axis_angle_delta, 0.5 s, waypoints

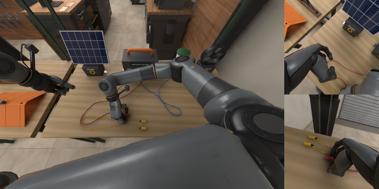R 322 27 1, -4 -40 -91, -90 41 -14, 7, tips 17 30 107, 25 64 108, 6 44 75, -13 40 67. L 450 234 174, -10 -72 -68, -48 -57 67, 11, tips 17 -27 108, 26 -66 109, 6 -44 75, -13 -40 67. Base. Head -14 58. Camera 115 -16 548, 51 -13 -85, -24 -97 0

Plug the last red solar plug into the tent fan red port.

right position: 0.3 -0.2 -0.1; rotation: -0.59 -0.81 0.02 0.4; gripper: 0.7; thumb: 0.0 0.1 0.0; index: 0.0 -0.2 0.1; middle: 0.0 0.0 -0.1; ring: 0.0 0.0 -0.1
left position: 0.1 0.0 0.0; rotation: 0.07 0.89 0.46 0.2; gripper: 1.1; thumb: -0.1 0.0 0.0; index: 0.0 0.0 0.0; middle: 0.0 0.0 0.0; ring: 0.0 0.0 0.0
base: 0.0 0.0 0.0
